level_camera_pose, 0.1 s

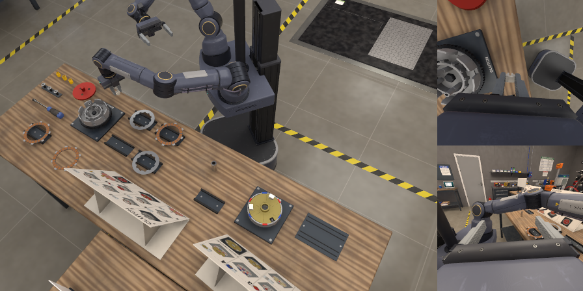R -345 1046 1287, 58 7 -81, -80 -9 -59, 110. L -588 1242 1154, -5 100 5, 79 1 61, 20. Base. Camera 1329, -6 84 55, 100 7 0
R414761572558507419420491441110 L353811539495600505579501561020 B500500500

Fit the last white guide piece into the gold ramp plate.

L355806533494600504568501573013
